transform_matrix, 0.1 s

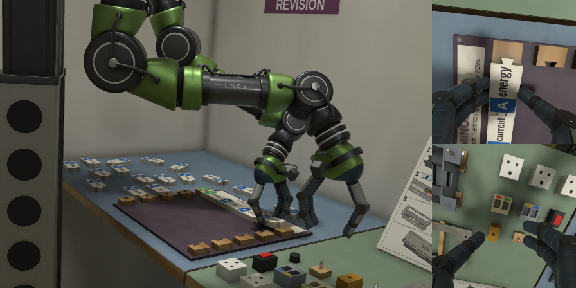R 430 -312 134, -1 0 -100, -68 73 1, 52, tips 0 -35 146, 12 34 147, -12 34 147. L 436 22 27, 5 -13 -99, -92 -38 1, 36, tips 0 27 145, 12 -26 146, -12 -26 146. Base. Camera 9 -1147 449, 23 95 -20, 97 -22 7
right matrix: -0.730 -0.684 -0.006 0.430 -0.684 0.730 0.004 -0.312 0.002 0.007 -1.000 0.134; gripper: 0.052; thumb: 0.000 -0.035 0.146; index: 0.012 0.034 0.147; middle: -0.012 0.034 0.147
left matrix: 0.382 -0.923 0.046 0.436 -0.915 -0.384 -0.125 0.022 0.133 0.006 -0.991 0.027; gripper: 0.036; thumb: 0.000 0.027 0.145; index: 0.012 -0.026 0.146; middle: -0.012 -0.026 0.146
base: 0.000 0.000 0.000

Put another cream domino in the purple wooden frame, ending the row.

right matrix: -0.730 -0.684 -0.006 0.430 -0.684 0.730 0.005 -0.312 0.001 0.008 -1.000 0.134
left matrix: 0.382 -0.923 0.046 0.436 -0.915 -0.385 -0.125 0.023 0.133 0.006 -0.991 0.029; gripper: 0.020; thumb: 0.000 0.007 0.138; index: 0.012 -0.011 0.142; middle: -0.012 -0.010 0.142
